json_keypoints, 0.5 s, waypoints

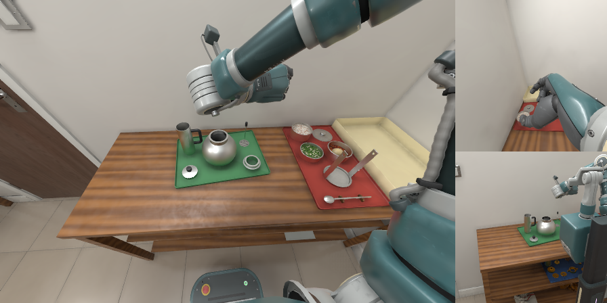R 532 -185 1175, 74 -44 -50, -27 -88 38, 37, tips 15 10 124, 15 80 125, 6 44 75, -10 40 66, -21 39 60. Camera 131 -12 1363, 66 -8 -75, -12 -99 0
{"arm": {"points": [442.9, -132.1, 1235.9, 539.7, -160.0, 1164.6, 524.0, -210.8, 1186.2], "thumb": [15.3, 9.8, 124.4], "index": [15.4, 80.3, 125.3], "middle": [6.0, 43.9, 74.6], "ring": [-9.8, 40.3, 66.2], "little": [-21.4, 38.6, 59.8]}}

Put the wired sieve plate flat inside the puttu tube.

{"arm": {"points": [473.9, -149.8, 1206.5, 560.2, -165.5, 1122.6, 563.7, -197.7, 1140.3], "thumb": [15.1, 22.1, 123.4], "index": [15.6, 65.7, 124.3], "middle": [5.8, 43.3, 75.1], "ring": [-9.8, 40.4, 66.0], "little": [-21.2, 38.6, 59.7]}}
